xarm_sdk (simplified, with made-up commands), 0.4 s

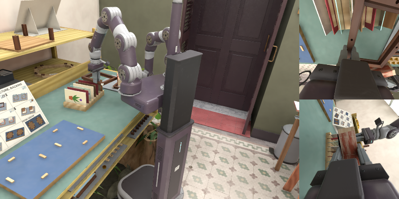R 338 16 179, 18 98 1, 0 -1 100, 49. L 400 180 188, 0 0 -100, 21 -98 0, 15. Base. Camera -789 947 786, 60 -65 -46, -71 -70 6
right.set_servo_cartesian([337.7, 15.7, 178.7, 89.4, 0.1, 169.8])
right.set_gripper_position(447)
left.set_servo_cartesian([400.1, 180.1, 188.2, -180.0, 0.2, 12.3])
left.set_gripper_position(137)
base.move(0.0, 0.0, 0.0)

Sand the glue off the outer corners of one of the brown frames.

right.set_servo_cartesian([382.1, -11.2, 178.2, 89.5, 0.1, 170.3])
right.set_gripper_position(371)
left.set_servo_cartesian([400.9, 175.9, 187.3, -180.2, 0.7, 10.9])
left.set_gripper_position(3)
